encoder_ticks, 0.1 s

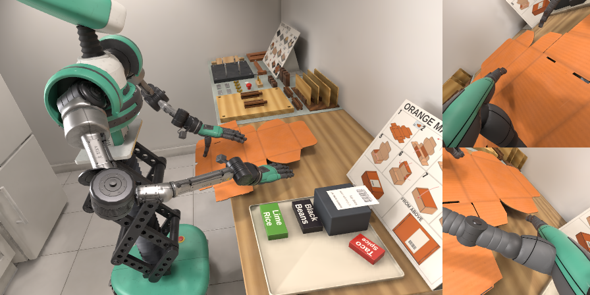R joints 31 60 -47 94 82 -35 -22, 510 -243 888, 10 15 -98, 79 59 17, 96, tips 122 1 32, 27 143 97, 4 153 102, -18 145 98, -39 125 83. L joints 17 33 -62 123 -17 -72 63, 384 23 891, 27 -3 -96, -95 16 -27, 96, tips 17 31 114, 27 -143 97, 5 -153 102, -18 -145 97, -39 -125 83. Torso joints 348. Base. Camera 375 -978 1549, 1 84 -54, 99 -8 -12
2401,2727,1514,3119,2978,1653,1801,96,122,1,32,27,143,97,4,153,102,-18,145,98,-39,125,83,2245,2428,1341,3452,1857,1224,2763,96,17,31,114,27,-143,97,5,-153,102,-18,-145,97,-39,-125,83,348,0,0,2048

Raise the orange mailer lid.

2410,2665,1558,2980,3178,1604,1483,96,122,0,32,26,143,97,4,153,102,-18,144,98,-38,125,84,2251,2431,1332,3444,1854,1230,2774,96,16,30,114,27,-143,97,4,-152,102,-18,-145,97,-39,-125,83,348,0,0,2048
